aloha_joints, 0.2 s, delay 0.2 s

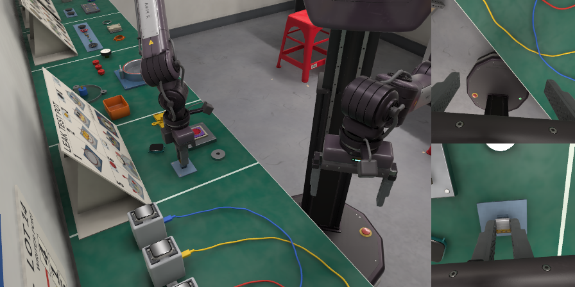R joints -14 85 -36 108 -42 -18 -32, 256 -423 837, 0 0 -100, 73 68 0, 18. L joints 12 -9 -28 98 -5 -113 34, 444 -1 989, 0 0 -100, 0 -100 0, 110. Torso joints 864. Base. Camera 971 -82 1517, -74 -25 -63, -28 96 -5
[0.202, -0.150, -0.495, 1.717, -0.089, -1.967, 0.596, 1.00, -0.253, 1.492, -0.620, 1.882, -0.736, -0.317, -0.563, 0.17, 0.864, 0.000, 0.000, 0.000]

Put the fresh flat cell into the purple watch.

[0.201, -0.150, -0.495, 1.718, -0.089, -1.967, 0.596, 1.00, -0.357, 1.757, -0.763, 2.056, -0.454, -0.268, -0.476, 0.12, 0.863, 0.000, 0.000, 0.000]
